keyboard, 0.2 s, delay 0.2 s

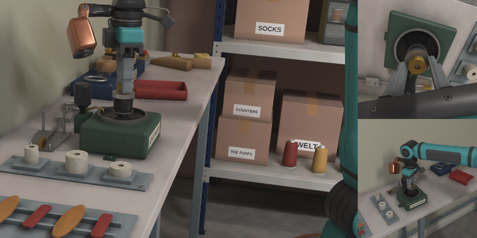R -94 280 1099, 0 100 0, 31 0 -95, 38. Camera 414, 2 30 95, 100 -7 0

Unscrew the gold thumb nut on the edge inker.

> r1 e24
